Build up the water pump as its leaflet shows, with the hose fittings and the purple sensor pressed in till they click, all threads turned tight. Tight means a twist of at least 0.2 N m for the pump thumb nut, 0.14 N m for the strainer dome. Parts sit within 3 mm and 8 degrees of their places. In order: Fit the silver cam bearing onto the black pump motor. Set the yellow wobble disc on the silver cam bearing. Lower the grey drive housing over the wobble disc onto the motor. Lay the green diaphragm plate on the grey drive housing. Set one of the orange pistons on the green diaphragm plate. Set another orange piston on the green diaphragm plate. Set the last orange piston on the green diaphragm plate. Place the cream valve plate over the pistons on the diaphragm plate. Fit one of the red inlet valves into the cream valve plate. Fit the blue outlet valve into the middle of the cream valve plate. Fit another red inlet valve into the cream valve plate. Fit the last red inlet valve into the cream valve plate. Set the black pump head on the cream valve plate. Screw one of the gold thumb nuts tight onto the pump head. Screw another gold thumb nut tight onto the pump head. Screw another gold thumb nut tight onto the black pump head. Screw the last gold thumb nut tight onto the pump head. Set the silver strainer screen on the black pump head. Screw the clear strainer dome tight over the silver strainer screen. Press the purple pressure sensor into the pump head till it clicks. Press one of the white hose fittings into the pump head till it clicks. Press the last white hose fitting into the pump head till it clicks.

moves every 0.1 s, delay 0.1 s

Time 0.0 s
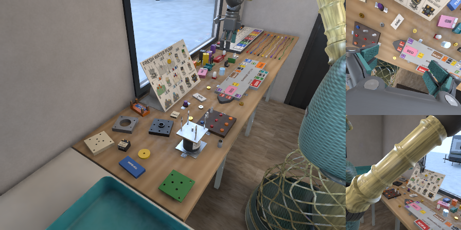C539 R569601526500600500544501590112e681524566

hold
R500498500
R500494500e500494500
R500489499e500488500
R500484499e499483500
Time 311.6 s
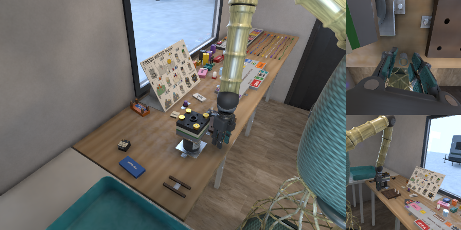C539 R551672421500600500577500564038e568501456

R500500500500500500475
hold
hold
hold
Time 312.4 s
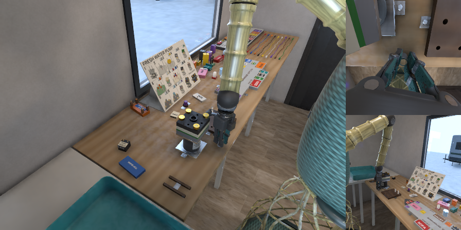C539 R551669421500600500577500564016e570497455

R500455500e535467514
R500446501e547466524
R500442501500500499500e553470530
R496441500e554475530
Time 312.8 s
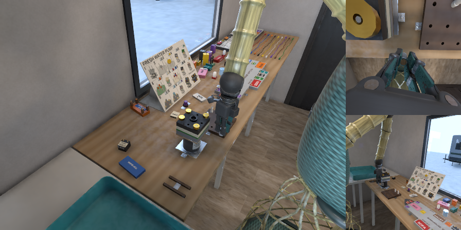C539 R551649421499600500577501564016e583486460

R490442500e549481527
R479451499e535491521
R467461500e517499514
R457477500e497508507
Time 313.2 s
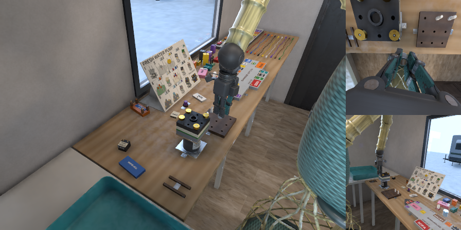C539 R543624421500600500577500564016e604477472

R449490499e481515502
R452501499e475518499
R460506499e476516497
R474509500e481512496
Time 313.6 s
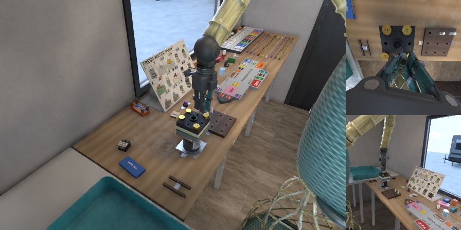C539 R523622421501600500577499564016e595484472

R486512500e486509497
R495510500e492506498
R499506500e496502499
R500502500e499500499
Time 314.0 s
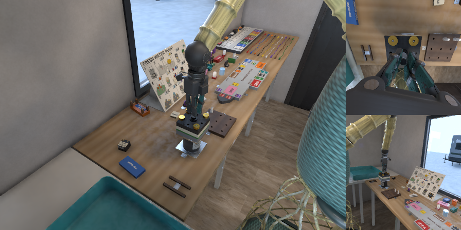C539 R519626421500600500577500564016e591487471

hold
hold
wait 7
R499501499
R499502499
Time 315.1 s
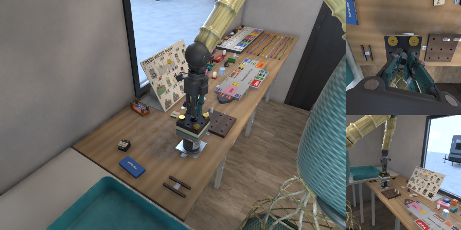C539 R519626421500600500577500564016e591487471

R499503500
R500504500
R500504499
R500500500
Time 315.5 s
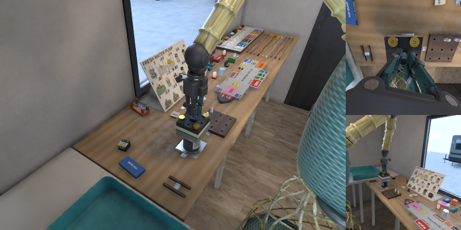C539 R519628421500600500577500564016e590488471

hold
hold
hold
hold
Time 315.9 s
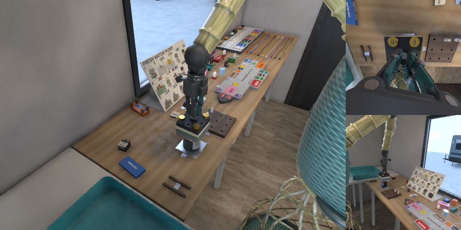C539 R519628421500600500577500564016e590488471

R500500499
hold
hold
R501499499
R501500499
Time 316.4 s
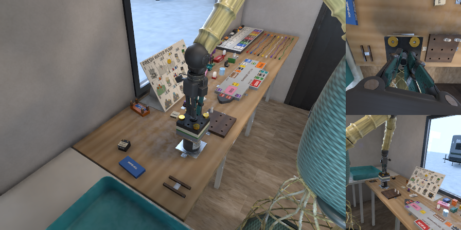C539 R519628421500600500577500564016e590488471

R500502499
R500504500
R499505500
R500505500
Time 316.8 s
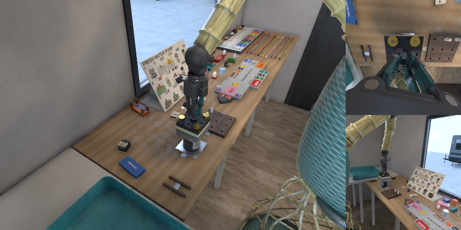C539 R519628421500600500577500564016e589488470

R500504500
hold
R500501500
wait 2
R500501500500500500540
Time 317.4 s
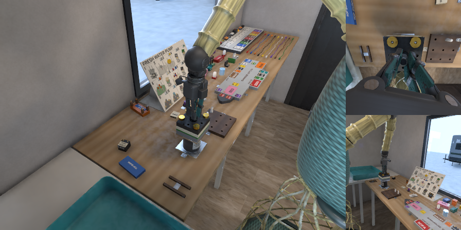C539 R519630421500600500577500564016e588488470

R500501500500500500540
R500501500500500500540
R500500499500500500528
hold
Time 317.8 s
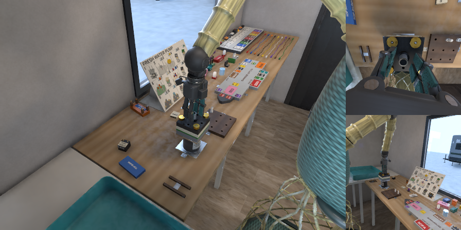C539 R519630421500600500577500564057e588489470

hold
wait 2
R500497500
R500489500
R501482502e512492504
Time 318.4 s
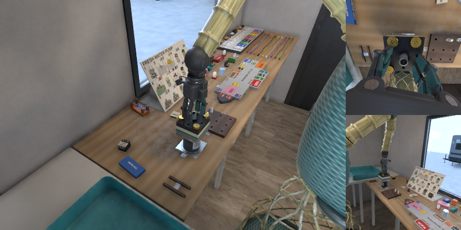C539 R519630421500600500577500564061e588488470

R503477507e518491508
R507478517e523492513
R513487534e529497523
R518498548e533502530
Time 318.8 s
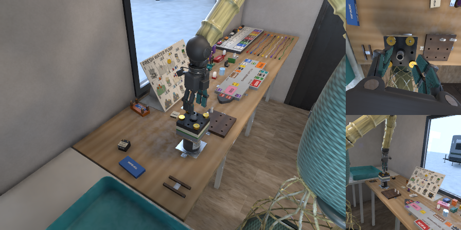C539 R521620426500600500577500564060e599484476

R521505555e534506533
R522508558e535508533
R522509557501500500500e535510531
R522510557e535511529
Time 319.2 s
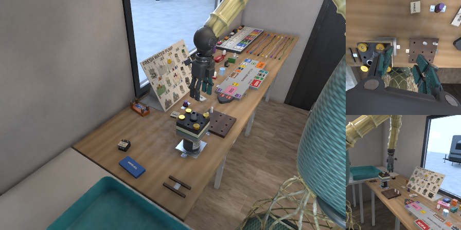C539 R530622451500600499577501564060e615488491

R522510557e535512527
R522510557e534513525
R522511557e534514523
R521511557e533515521
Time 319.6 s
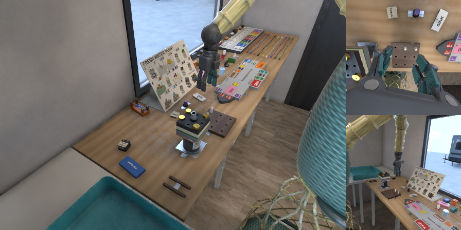C539 R539627473500600500577501564060e627493501

R521511557e532516519
R521510557e532516518
R522510557e531517517
R522511557e529517515
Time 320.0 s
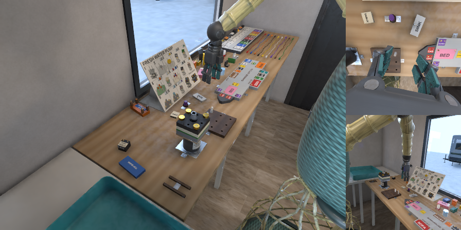C539 R549632502500600500577500564060e646503512

R521511557e526518514
R521511557e525519513
R521510557e523519511
R521511557e520519510
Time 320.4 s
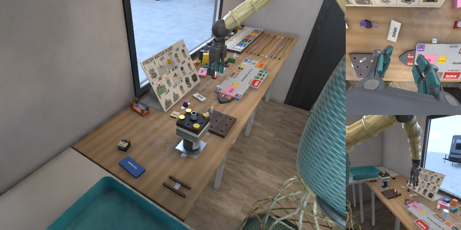C539 R558636525500600499577500564060e655509517

R521510557e518520510
R521510557e516520509
R521510557e512520508
R521510557e509521508
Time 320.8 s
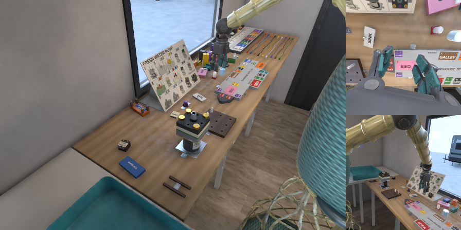C539 R568641551500600499577500564060e664519522

R520510557e507522508
R520511556e503521507
R520511555e500522507
R518511552e497521506
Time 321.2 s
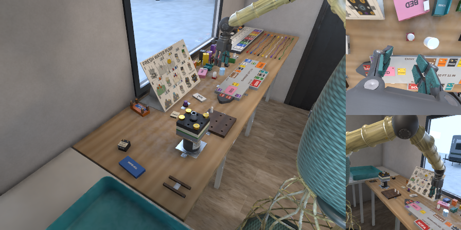C539 R577647576500600499577501564060e667528526

R515512543e494520506
R511513533
R506513520
R502511510
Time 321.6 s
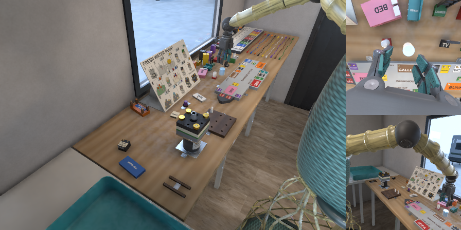C539 R585652596500600499577500564060e666538528

R500507504
R499503500
hold
hold
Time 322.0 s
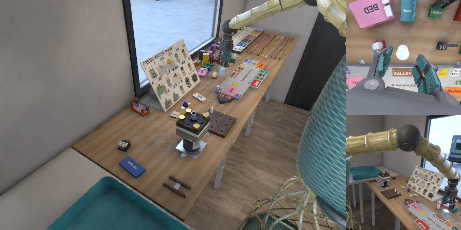C539 R586656599500600500577500564060e664541529

R499499499
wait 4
R499499499
R499498499
hold
hold
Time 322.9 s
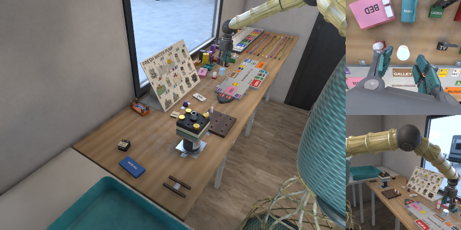C539 R585656599500600500577500564061e664540529

hold
R500507498
R501516498
R500523499
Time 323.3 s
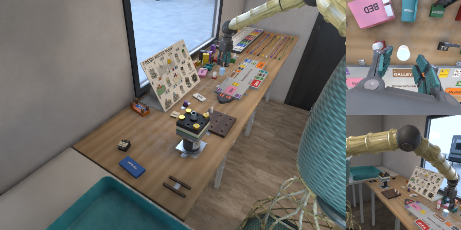C539 R586658599500600500577500564060e663541529

R500525500e495516503
R500522499
R501515499
R500507499
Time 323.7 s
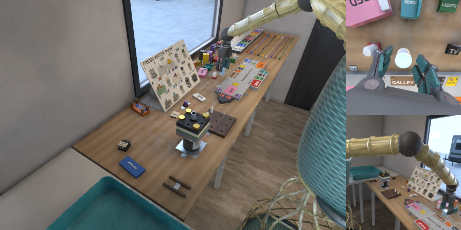C539 R586669599500600500577500564061e661547530

R500503499
hold
R500500499
hold
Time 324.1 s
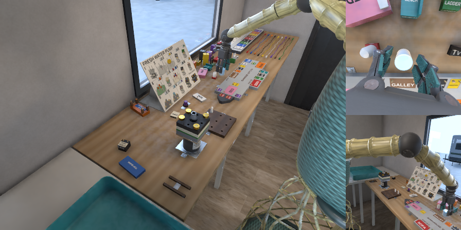C539 R586670599500600500577500564060e660548530

hold
hold
R500499499500500500471
hold
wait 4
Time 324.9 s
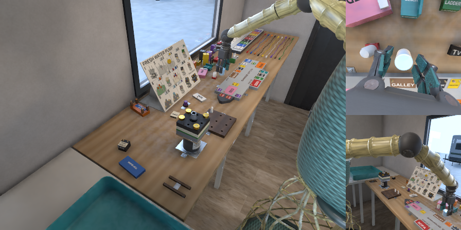C539 R586670599500600500577500564040e660548530

hold
hold
R500495500
R500487500500500500490
R499473497500498500500
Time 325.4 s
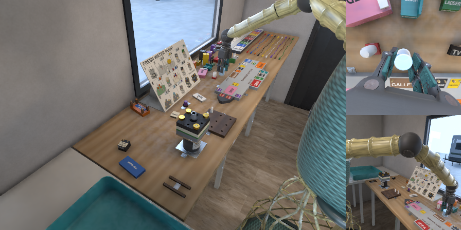C539 R586669599500600500577500564037e661547530

R498457494500495500500e514478496
R495448487500491500500e517474495
R491450477500486499500e516472493
R486459466499479499500e515476493
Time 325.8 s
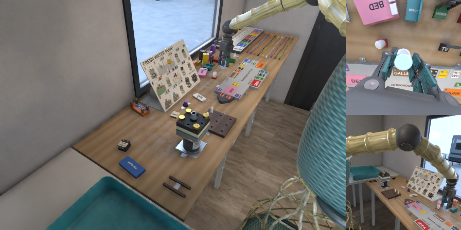C539 R584651595499600501570500572037e668535527

R482471456499471499500e513481494
R480481449499464500500e510485495
R479486445499459500500e507489496
R478489442499455500500e504492497
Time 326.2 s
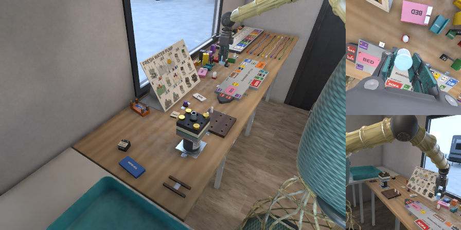C539 R578640578500600501537500593037e672529526

R477489442499454500500e501493498
R478489443499454500500e498494498
R478489443499453500500e495494498
R478489443499453500500e491495499
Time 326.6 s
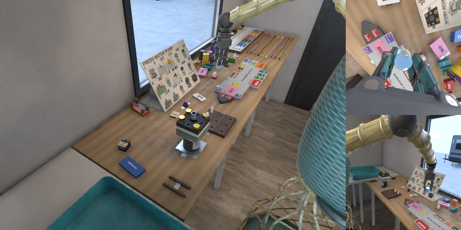C539 R568635550500600500461499592037e672525524

R478489443499454500500e488494499
R478489443499454500500e485494498
R478489443500454500500e483495498
R478489443500454500500e480495498
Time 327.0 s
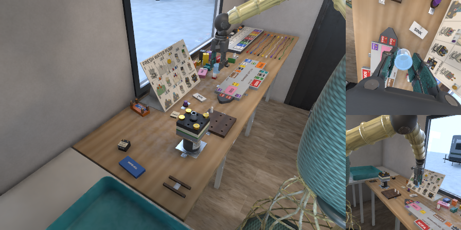C539 R559630528500600500414500552037e668522523

R478489443499454500500e477494498
R478489444499454500500e474494497
R478490444499454500500e472494496
R479490444499454500500e469496495
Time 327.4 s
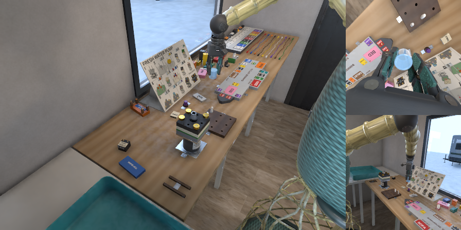C539 R550625503500600501401500483037e658519522

R479489444499454500500e467496494
R478489444499454500500e465496493
R478489444499455500500e463497492
R478490443499455500500e462498491
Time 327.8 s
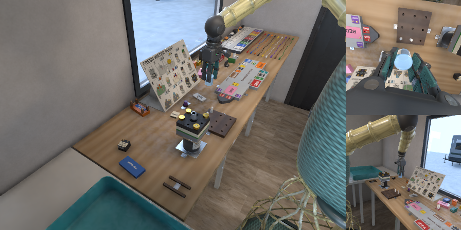C539 R540620475500600501443501418037e639516518

R478490443499454500500e460499489
R478491444499457500500e459499487
R478491444499462500500e457499484
R479493444499468500500e457499482
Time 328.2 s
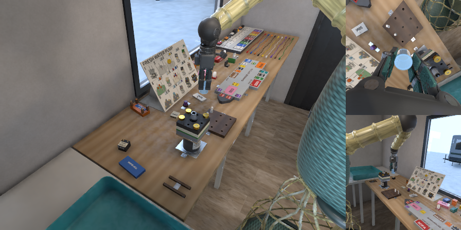C539 R531616453500600500500500400037e625515514

R480495446500476500500e458499481
R481497453500483501500e461500480
R484501460499490500500e467500482
R489506470499495500500e475503487
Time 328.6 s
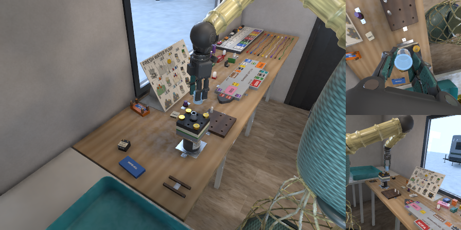C539 R522614428500600501540501408037e603515502

R493510482
R497509491
R499506497
hold
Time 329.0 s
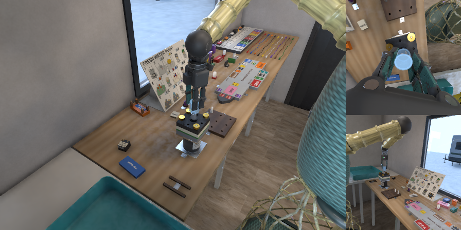C539 R519617421500600500542500409037e597516500

R500501500500499500500
hold
R500500500500500500500
hold
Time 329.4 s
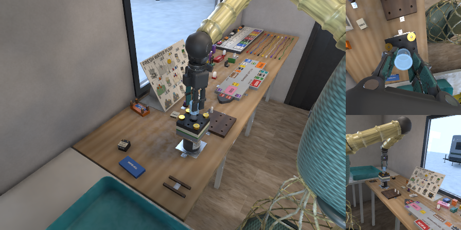C539 R519618421500600500543500410037e597516500

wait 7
R500500500
hold
hold
R500508500
R500515500
R500517500
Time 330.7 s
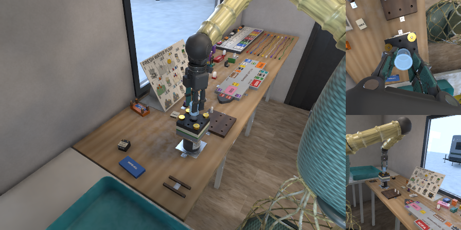C539 R519620421500600500543500410037e597517500

R500515500
R500511500e497508502
R500507500
R500505500
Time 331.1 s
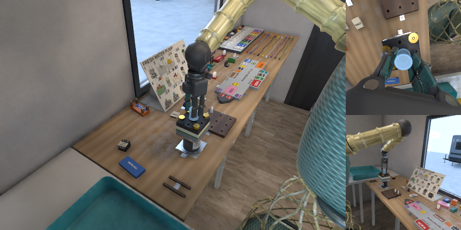C539 R519627421500600500543500410037e594521500

R500504500
hold
hold
hold
R501502500500522500500
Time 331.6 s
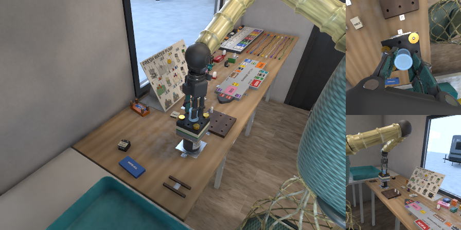C539 R519627421500600500543500410037e594521500

R501502500500544500500e499488493
R501502500500552500500e499487492
R501502500500553500500e498485490
R501502500501553500500e497484489
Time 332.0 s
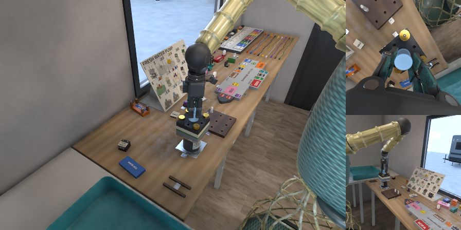C539 R519627421500600500482500402037e594515496

R501502500501553500500
R501502500500553500500e497481486
R501502500501553500500
R501502500501552500500e496481483
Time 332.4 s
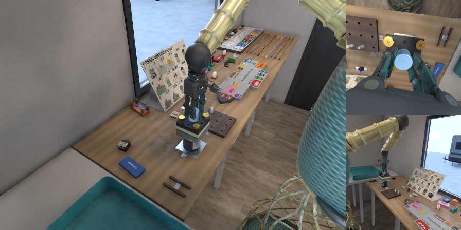C539 R519627421500600500423499437037e593509493

R501502500500552500500
R501502500500553499500
R501502500501553499500e494478477
R501502500501553499500
